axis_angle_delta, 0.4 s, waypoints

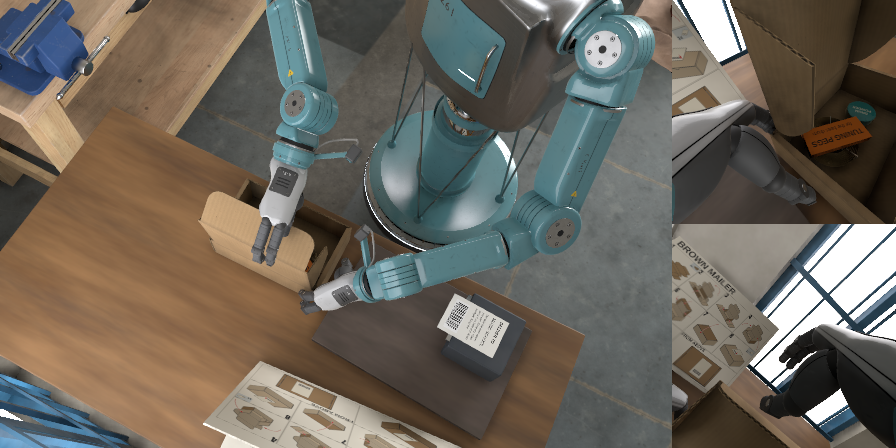R 659 151 290, 34 22 -91, 78 48 41, 54, tips 15 12 124, 21 82 125, 4 82 125. L 585 190 65, -19 -52 -83, -97 -3 23, 89, tips 15 5 124, 21 -98 125, 5 -99 125. Base. Camera 820 482 1252, -25 -29 -92, -81 59 3

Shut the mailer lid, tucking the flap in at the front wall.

right position: -0.6 -0.4 -0.5; rotation: -0.06 -0.83 -0.56 0.7; gripper: 5.5; thumb: 0.0 -0.1 0.0; index: 0.0 0.0 0.0; middle: 0.0 0.0 0.0
left position: 0.0 0.0 0.0; rotation: 0.81 -0.45 0.39 0.2; gripper: 8.9; thumb: 0.0 0.0 0.0; index: 0.0 0.0 0.0; middle: 0.0 0.0 0.0
base: 0.0 -0.1 0.0
